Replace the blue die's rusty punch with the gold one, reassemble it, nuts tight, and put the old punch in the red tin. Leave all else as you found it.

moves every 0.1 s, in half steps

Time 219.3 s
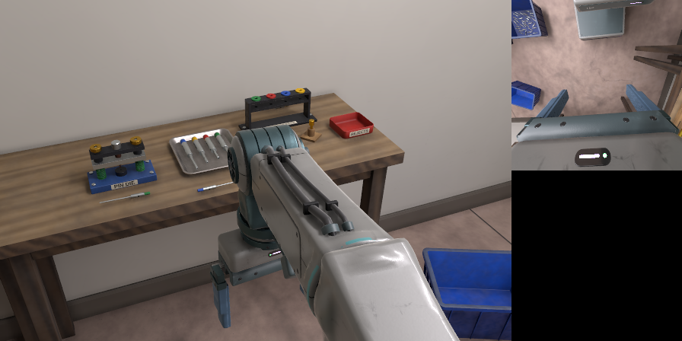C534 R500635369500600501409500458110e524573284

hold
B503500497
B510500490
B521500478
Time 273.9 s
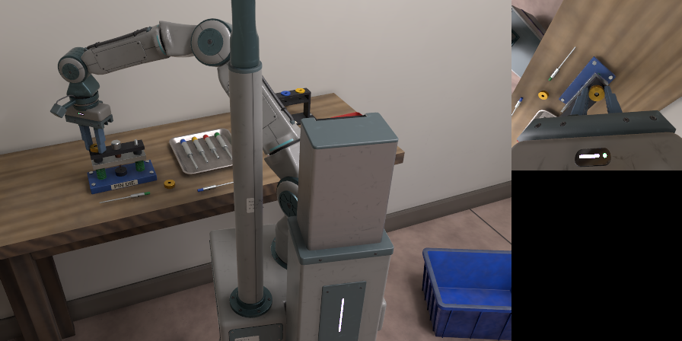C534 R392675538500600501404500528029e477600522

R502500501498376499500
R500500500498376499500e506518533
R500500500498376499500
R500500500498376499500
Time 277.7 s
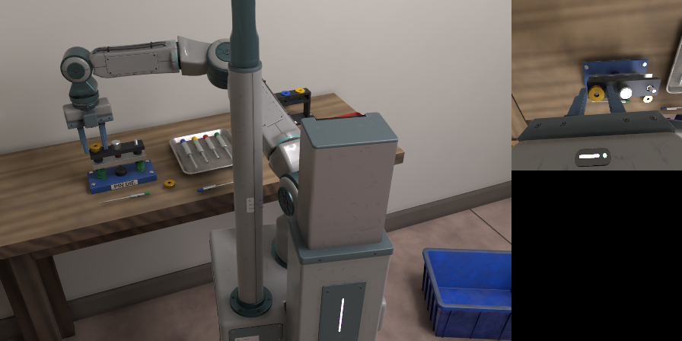C534 R393675538500600500596500529037e480621546

R500500500500624500500e500474483
R500498500502624501500
R500500500502624501500e499474480
R500500500500624500500
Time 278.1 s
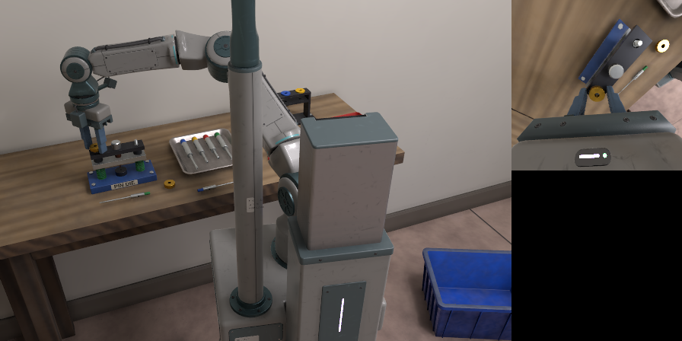C534 R393675538500600500583501444037e481615542

R500500500500624500500
R502498501500626500500e497474476
R503498500500626500500
R500502500500624500500
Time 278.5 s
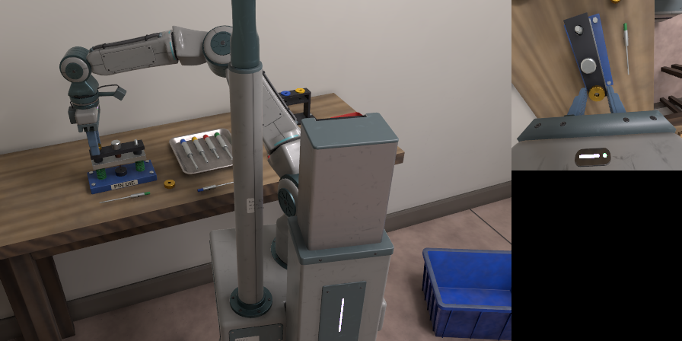C534 R393675538500600500508500400037e481609536

R500500500501624498500e494478474
R500498500500624500500
R502500501500624500500
R501498498502624501500
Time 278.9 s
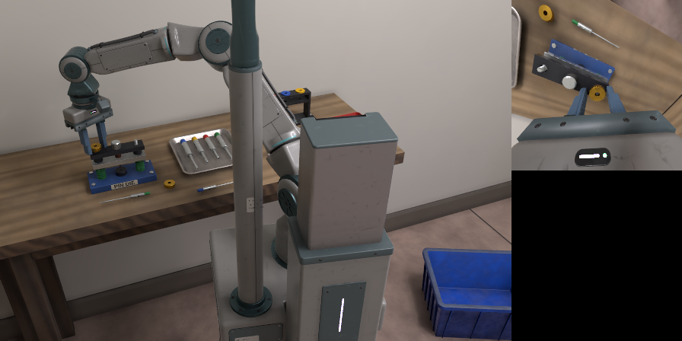C534 R393675538500600500428500431037e479604530

R500500500502624501500e493482471
R500500500500624500500
R500500500500624500500
R500498500500624500500e492484473
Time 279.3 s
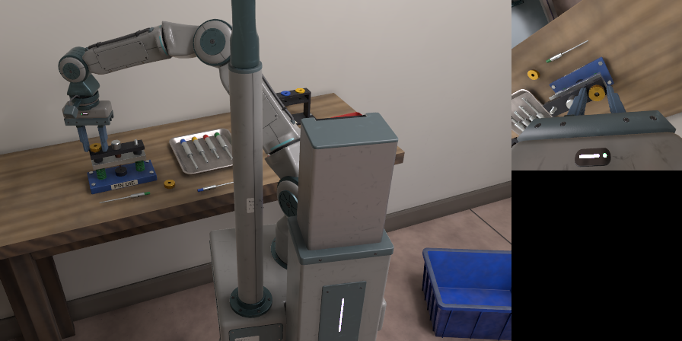C534 R392675538500600500401500513037e478601524

R500498500502624501500
R502500501501626498500
R501500498501624498500e491490474
R500500500502624501500
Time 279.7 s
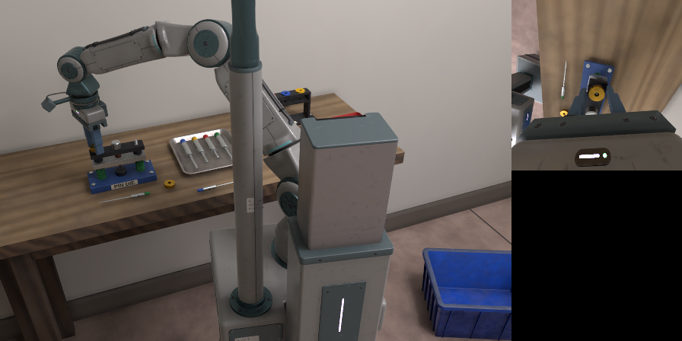C534 R392675538500600500447500585037e476598518

R502500501502610501500
R501498498500566500500
R500500500500522500463
hold
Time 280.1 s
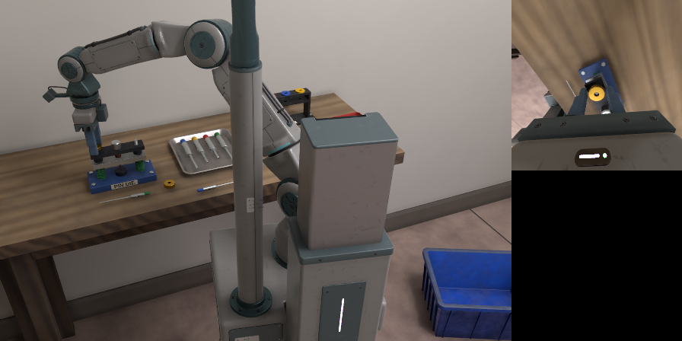C534 R392675538500600500496500600029e475597515

hold
hold
R500500500500486500500
R500500500500442500500
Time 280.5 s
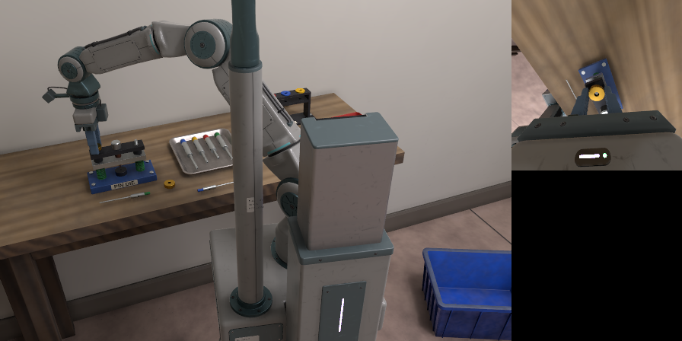C534 R392675538500600500488500599029e475597515

R500500500500398500500e509510526
R500500500500378500500
R500500500500376500500
R500500500498376499500
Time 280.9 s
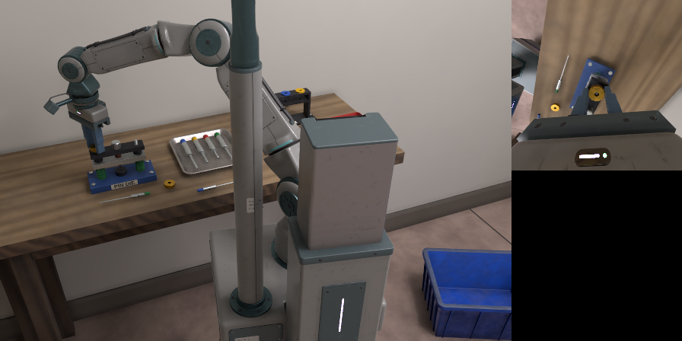C534 R392675538500600500417500556029e477599520

R500500500498376499500e509516533
R500500500498376499500
R501500498498374499500
R501500498498374499500
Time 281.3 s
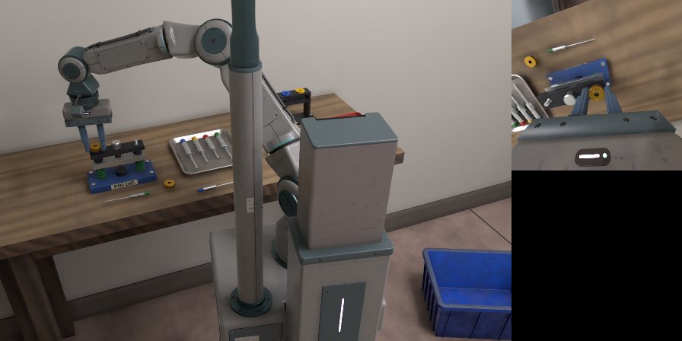C534 R392675538500600501404500471029e479602526

R501500498498376499500e506522533
R501500498498376499500
R501500498498376499500
R503500500498376499500e504526529
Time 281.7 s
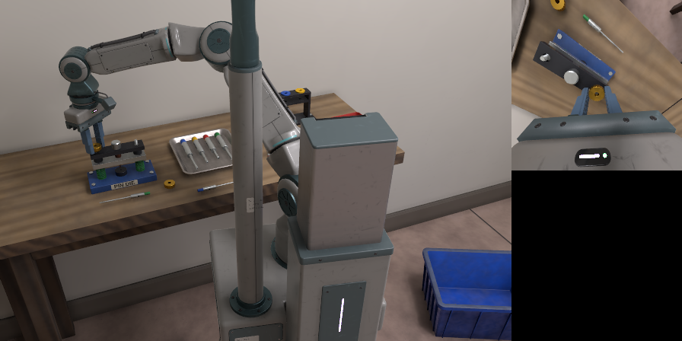C534 R392675538499600500462500407029e480606532

R503500500498376499500
R503500500498376499500
R503500500498374499500e501528530
R502500501498374499500
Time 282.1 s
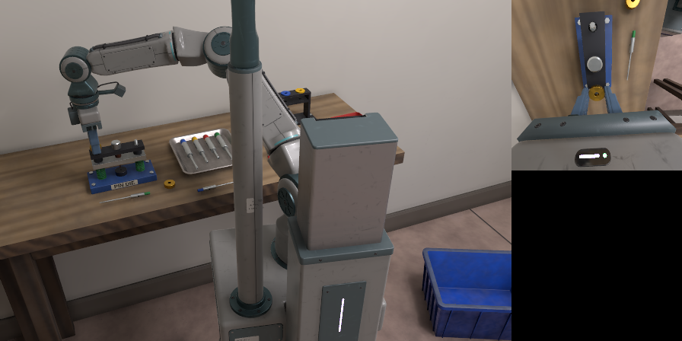C534 R392675538500600500548500413029e481611538

R502500501498376499500
R502500501498376499500e500532524
R500500500500376500500
R500500500500376500500e498532523
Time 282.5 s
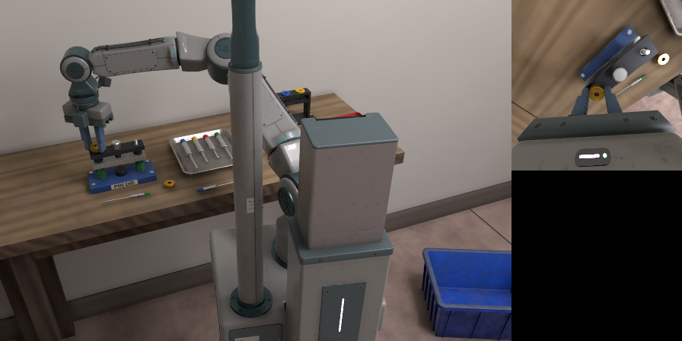C534 R393675538500600500598500482029e481617543

R500500500500376500500
R500500500498374499500
R499500502500390500500e496528517
R499500502500434500500
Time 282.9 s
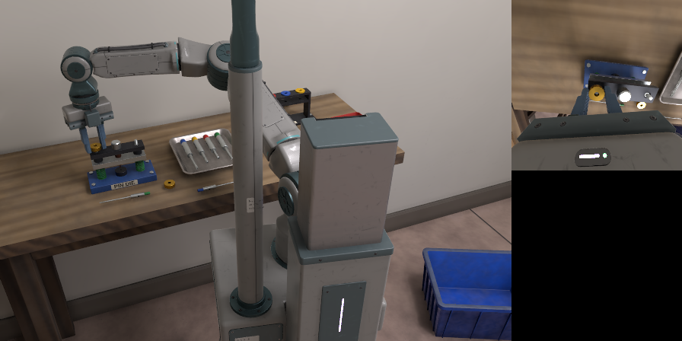C534 R393675538500600500581500559029e480622547

hold
hold
R500500500500500500500
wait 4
R500500500500500500510
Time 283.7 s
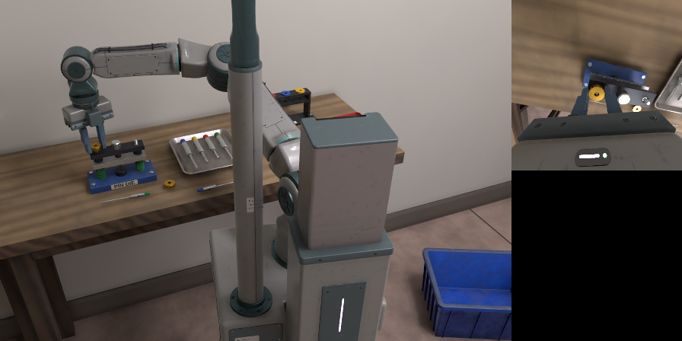C534 R393675538500600500578500562029e480623547

R500500500500500500508
hold
hold
R500500500500528500500
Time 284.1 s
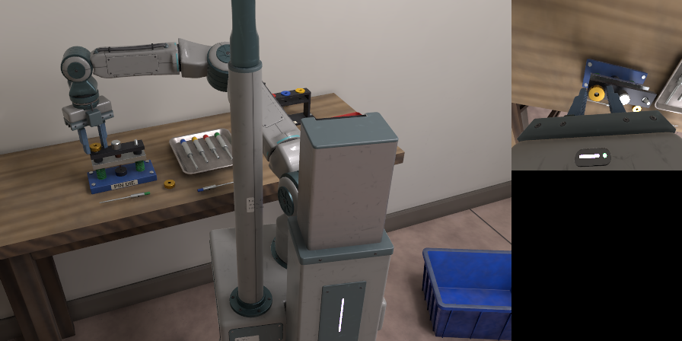C534 R393675538500600500578500562037e480623547

R500500500500576500500
R500498500502610501500e500476486
R500498500501622498500
R502500501500624500500
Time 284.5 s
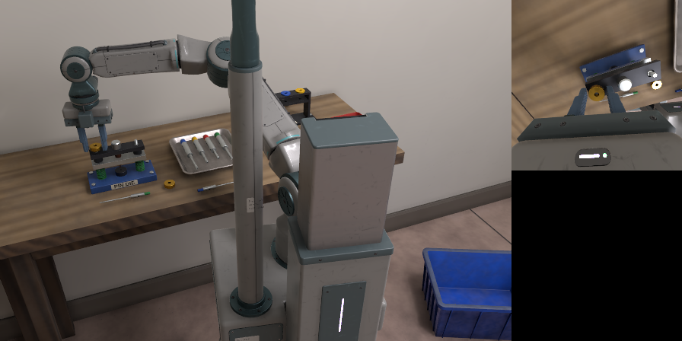C534 R393675538500600500600500500037e480619545

R500500500500624500500e501472481
R500500500502624501500
R500500500500626500500
R501498498500626500500e499474477
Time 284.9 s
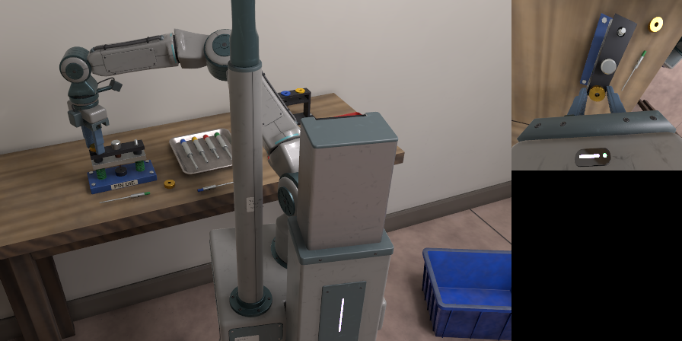C534 R392675538500600500563500422037e481613540

R502498501500624500500
R499500502500624500500
R500500500500624500500e497476473
R500500500501624498500
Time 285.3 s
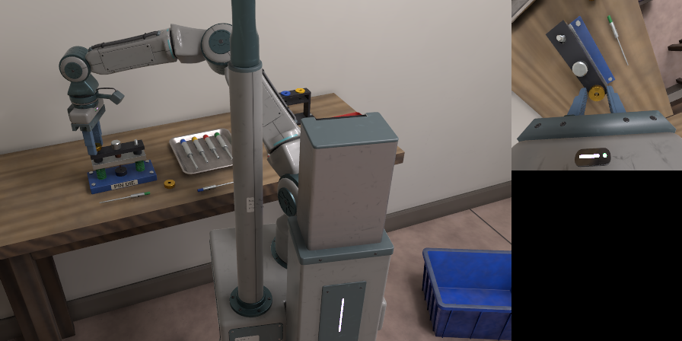C534 R392675538500600500479500402037e480608535

R500500500501624498500e494480474
R501498498502624501500
R503500500502624501500
R502500501500624500500e493482471
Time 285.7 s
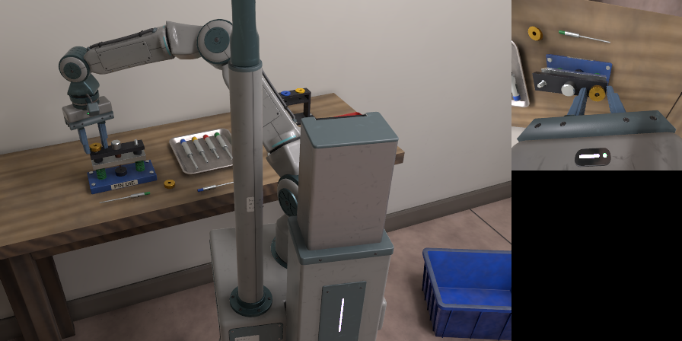C534 R393675538500600500411500454037e479603528

R498500499500624500500
R500498500502626501500
R501498498502626501500e494486474
R502500501500624500500
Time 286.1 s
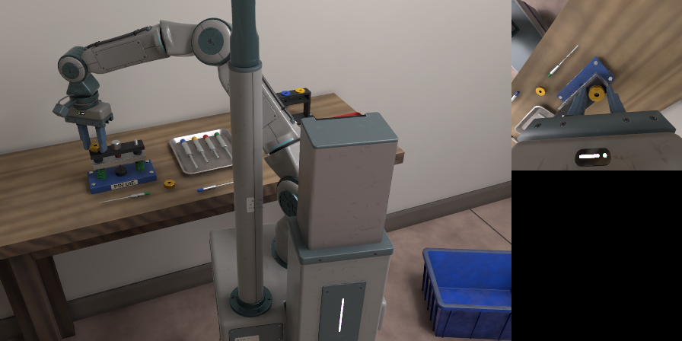C534 R392675538500600500409500541037e478599522

R500502503500624500500
R500498500503624500500
R501498498503624500500
R500500500500598500500e494494484
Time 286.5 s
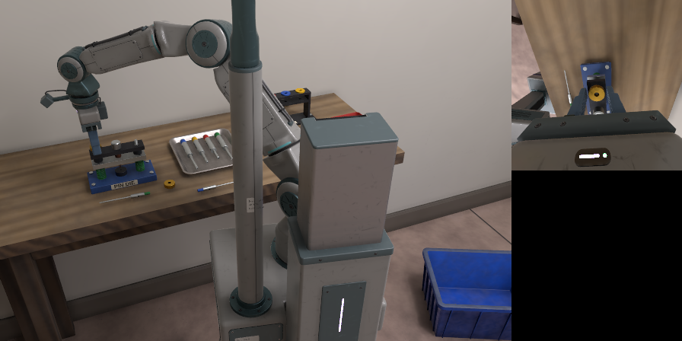C534 R392675538500600500474500597037e475597516

R500500500500550500500
R500500503500514500463
hold
hold
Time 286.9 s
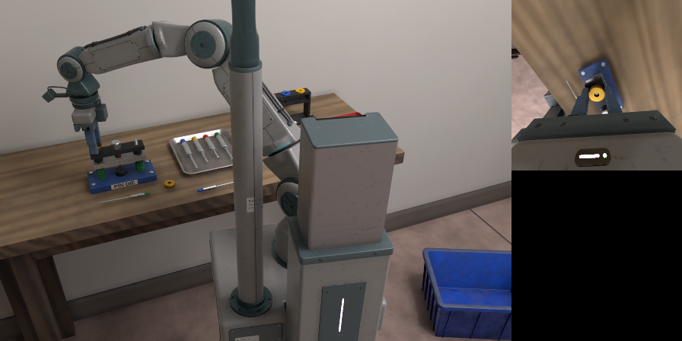C534 R392675538500600500496500600029e475597516

hold
R500500500500472500500
R500498500500426500500
R500498500500390500500
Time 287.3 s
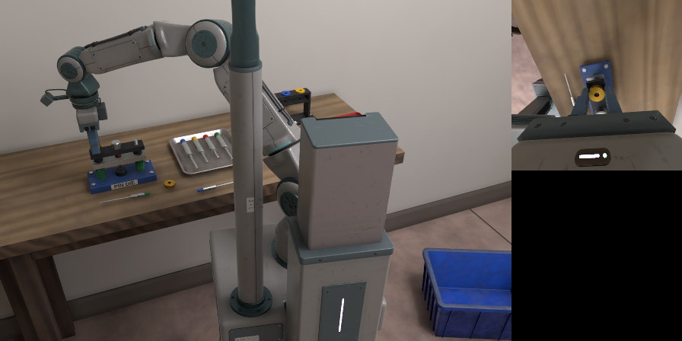C534 R392675538500600500463500593029e475597517

R500500500499378502500
R500500500497376500500e511514532
R500500500498376499500
R500500500498376499500
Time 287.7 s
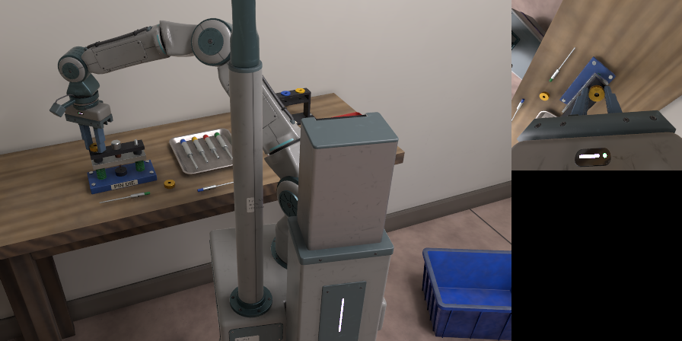C534 R392675538500600500405500531029e478600522

R500500500498376499500e509518533
R500500500498374499500
R500500500498374499500
R500500500498376499500e505522531
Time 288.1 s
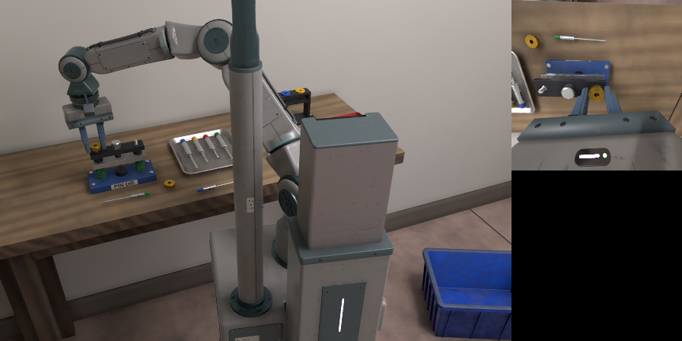C534 R392675538500600500417500445029e479603528

R500500500498376499500
R500500500500376500500
R500498500500376500500e505524531
R500498500500374500500
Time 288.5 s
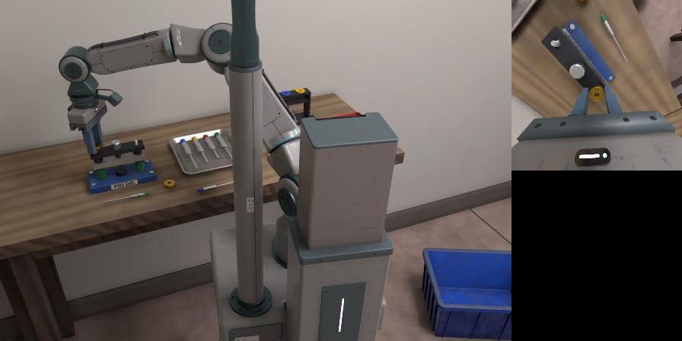C534 R392675538500600500490500401029e480608535

R500498500500374500500
R500498500498376499500e503528527
R500498500498376499500
R500498500498376499500
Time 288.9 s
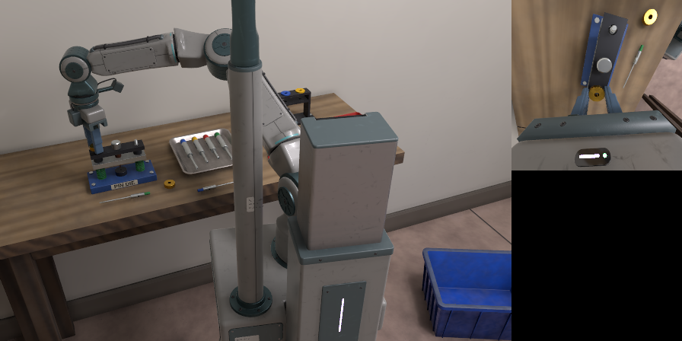C534 R393675538500600500571500430029e481613540

R500498500498376499500e500532524
R500498500498376499500
R500498500498376499500
R500498500500374500500e499530519
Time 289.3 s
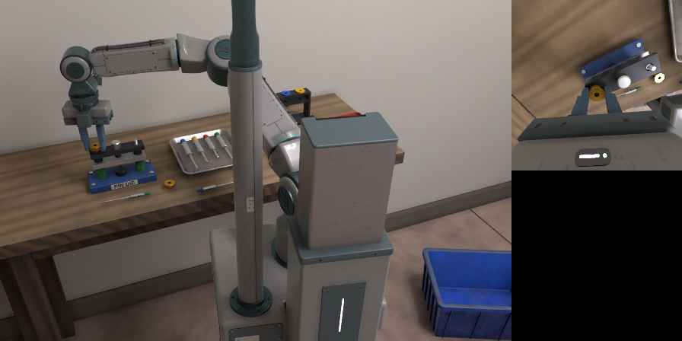C534 R393675538500600500599500511029e481619545

R500498500500374500500
R500498500498402499500
R500498500500450500500
R500498500500486500500
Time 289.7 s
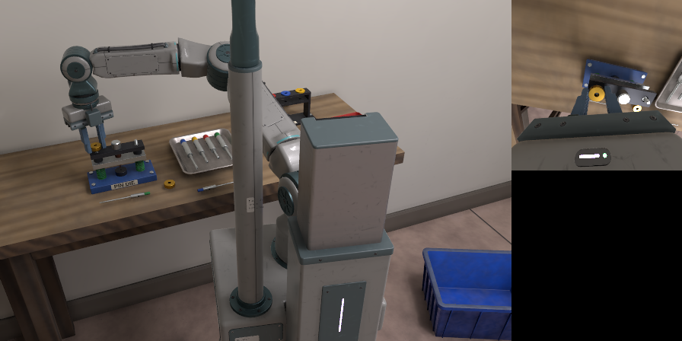C534 R393675538500600500578500562029e480623547

hold
hold
R500498500500500500510
R500498500500500500508
hold
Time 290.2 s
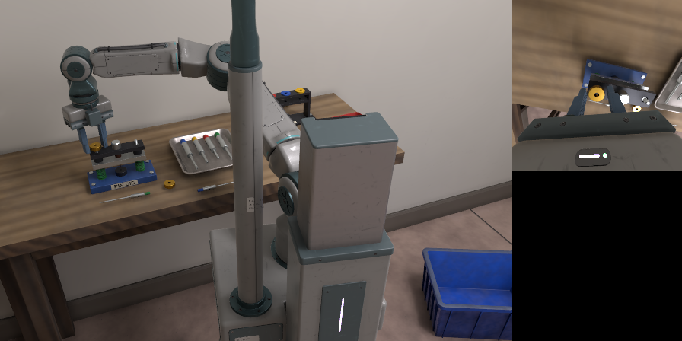C534 R393675538500600500578500562037e480623547

hold
R501500498500526500500
R501500498500574500500e502488494
R500500500500610500500
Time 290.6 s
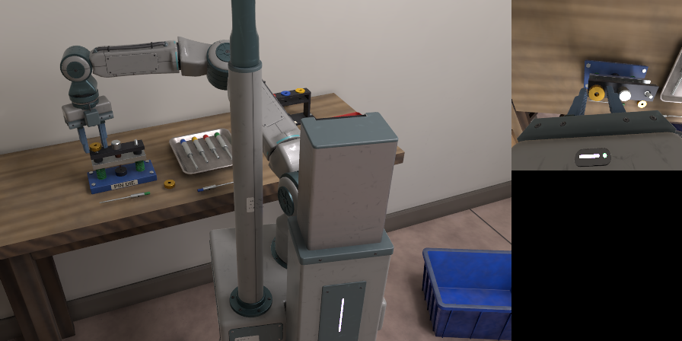C534 R393675538500600500590500543037e480622546

R502502501500624500500
R502500501500624500500e503472482
R501500498500624500500
R500500500500624500500e499476480
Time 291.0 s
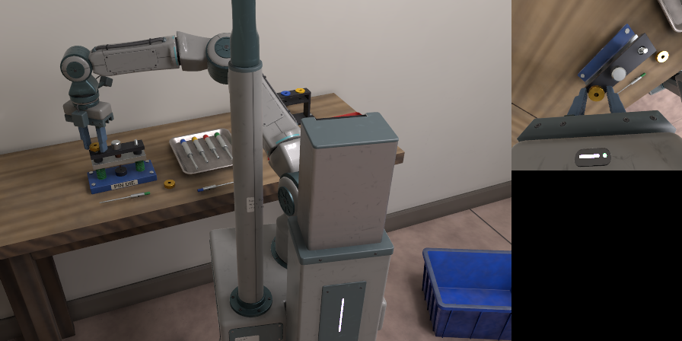C534 R393675538500600499590500457037e481616543

R500498500503624500500
R500498500501624498500
R500498500500626500500e497474476
R500500500500626500500
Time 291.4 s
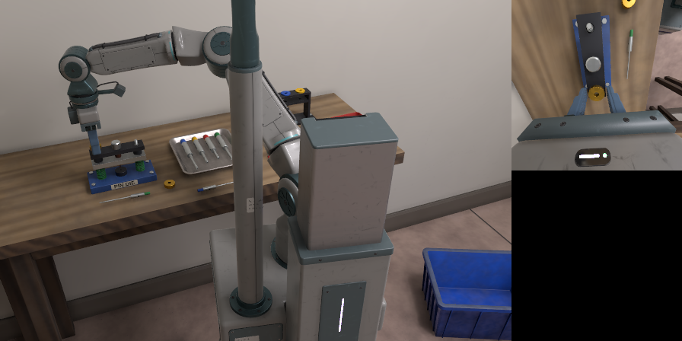C534 R392675538500600500524500403037e480610537

R502502501502624501500
R500500500502624501500e497476473
R500498500500624500500
R502500501500624500500
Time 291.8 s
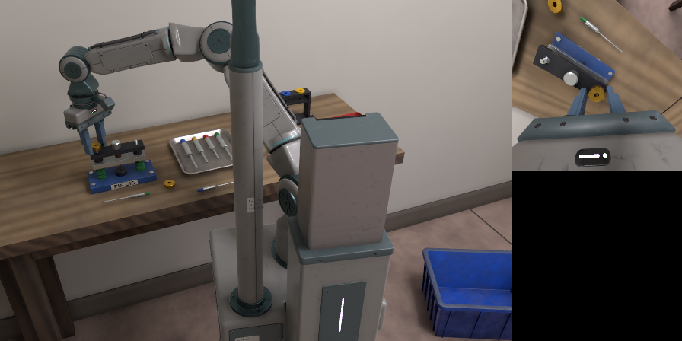C534 R393675538500600500439500421037e480605532

R500498500500624500500e495480472
R501498498500624500500
R500500500500624500500
R500500500503624500500e492484473
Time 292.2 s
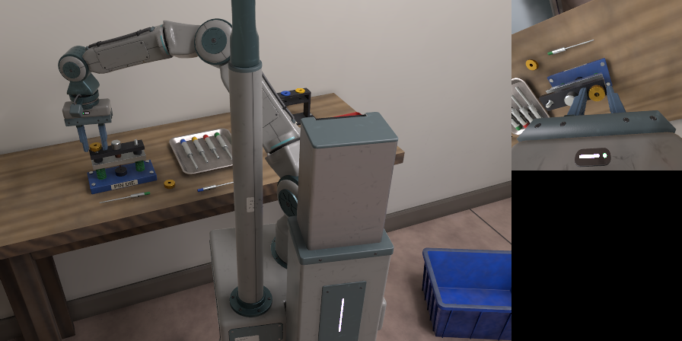C534 R392675538500600500400500497037e478601525

R502500501503624500500
R502500501502626501500
R501498498500626500500
R500498500500624500500e491492474
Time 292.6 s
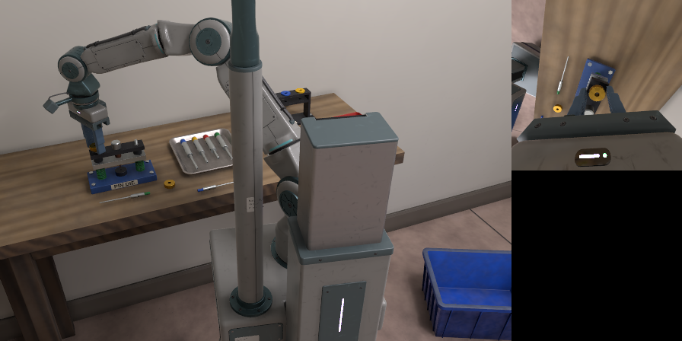C534 R393675538500600500435500576037e477598519

R499500502502624501500
R500500500502598501500
R501498498500550500500
R500500500500514500463
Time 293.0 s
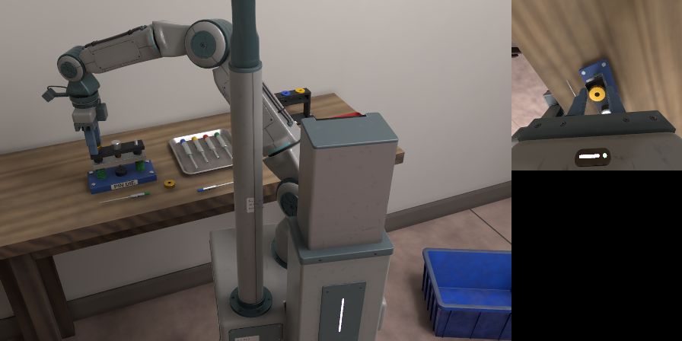C534 R392674538500600500496500600037e475597515

hold
R500500500
hold
R500500500500472500500
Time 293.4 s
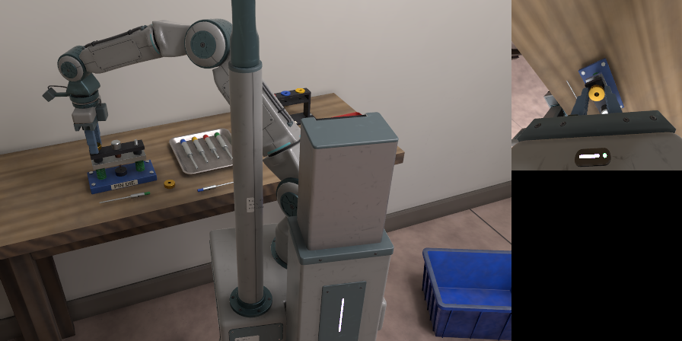C534 R392675538500600500495500600029e475597515

R500500500500426500500
R500500500500390500500e509510529
R500500500498376499500
R500500500498376499500
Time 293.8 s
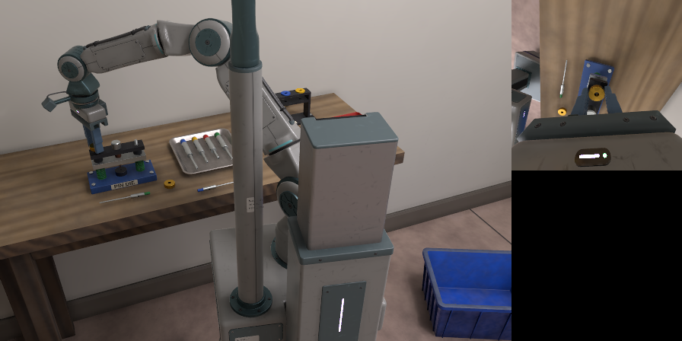C534 R392675538500600500427500568029e477598520

R500498500498376499500
R500498500498376499500e510516534
R500498500498376499500
R501498498498376499500
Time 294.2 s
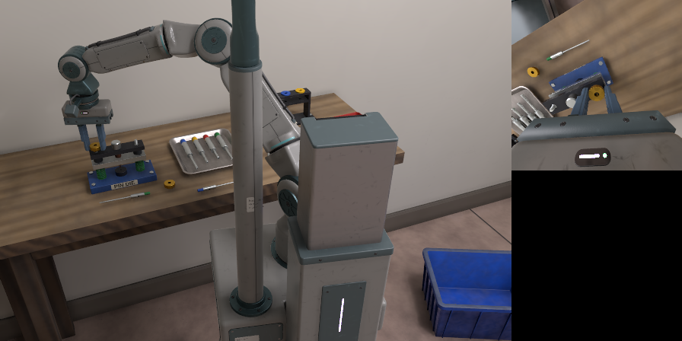C534 R392674538500600501401500487029e479601526

R501498498498374499500
R501498498498374499500e507524532
R501498498498376499500
R501496498498376499500
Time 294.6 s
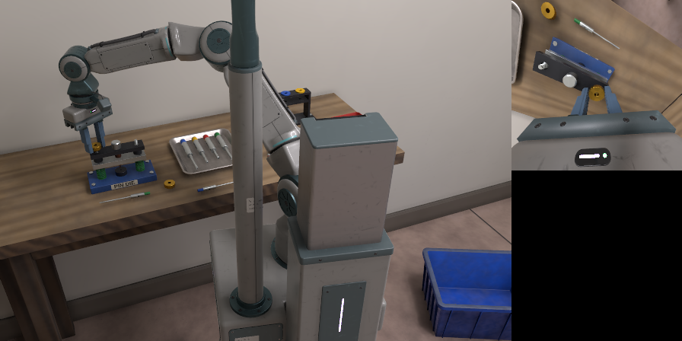C534 R392674538500600500448500415029e480605532

R503496500498376499500e504524529
R503496500498376499500
R503496500498376499500
R501496498500374500500e500528527
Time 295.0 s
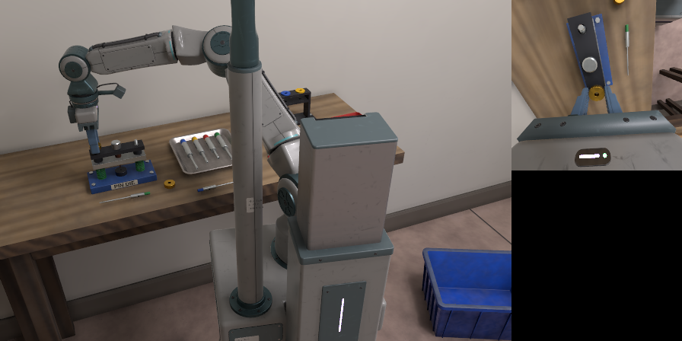C534 R392674538500600500534500406029e481610537

R500496500500374500500
R500494500498376499500
R503496500498376499500e498528523
R500500500500376500500
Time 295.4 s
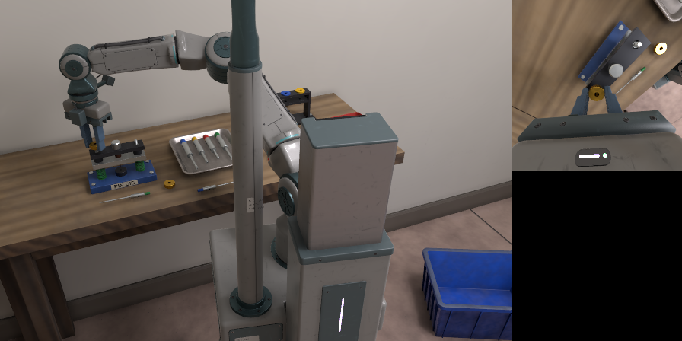C534 R393674538500600500595500467029e481616542

R500500500500376500500
R500498500500376500500e498530520
R500500500498376499500
R502500501498402499500
